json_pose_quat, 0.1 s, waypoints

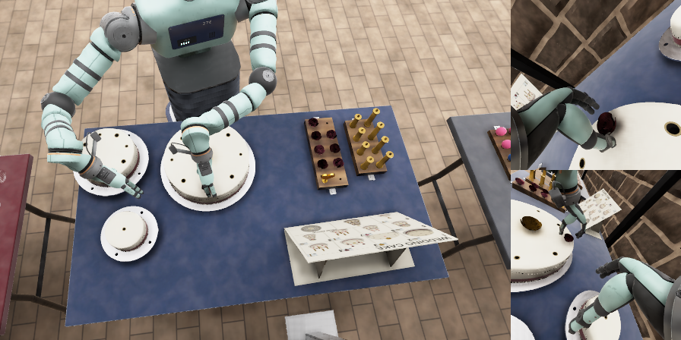R 550 -364 194, -7 11 -99, 81 59 1, 81, tips 13 -10 103, 18 89 104, 3 90 105. L 607 -138 123, 0 0 -100, -100 -1 0, 53, tips 13 -6 104, 18 -72 105, 3 -72 105. Base. Camera 991 -172 1117, -35 19 -92, 37 93 5
{"right": {"position": [0.550, -0.364, 0.194], "rotation": [0.056, -0.451, -0.890, -0.032], "gripper": 0.081, "thumb": [0.013, -0.010, 0.103], "index": [0.018, 0.089, 0.104], "middle": [0.003, 0.090, 0.105]}, "left": {"position": [0.607, -0.138, 0.123], "rotation": [0.002, -0.710, 0.704, -0.001], "gripper": 0.053, "thumb": [0.013, -0.006, 0.104], "index": [0.018, -0.072, 0.105], "middle": [0.003, -0.072, 0.105]}, "base": [0.000, 0.000, 0.000]}

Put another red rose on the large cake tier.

{"right": {"position": [0.550, -0.363, 0.194], "rotation": [0.056, -0.451, -0.890, -0.031]}, "left": {"position": [0.603, -0.093, 0.143], "rotation": [0.002, -0.710, 0.705, -0.001], "thumb": [0.012, -0.006, 0.104]}, "base": [0.000, 0.000, 0.001]}
